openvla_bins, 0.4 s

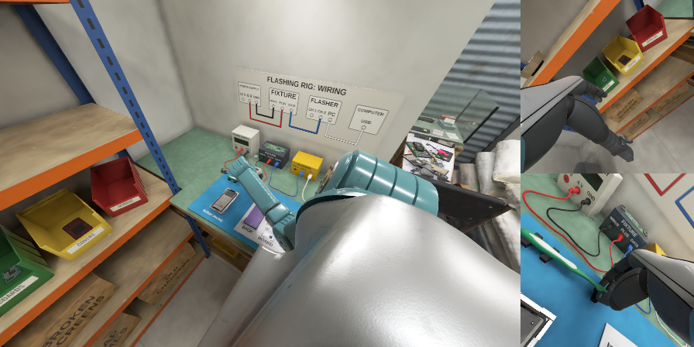R -28 57 820, 1 73 68, 50 -59 63, 7, tips 15 36 123, 21 58 125, 4 59 124. L -429 285 271, 0 73 69, 86 35 -37, 96, tips 15 12 123, 21 -106 124, 4 -106 125. Base. Head -59 43. Camera 644, 0 -73 -69

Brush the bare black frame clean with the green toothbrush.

128 123 123 128 128 128 0 128 131 126 128 126 127 128 126 127 128 128 128 128 128 128 255 128 128 128 128 128 128 128 128 128 128 128 128 128 128
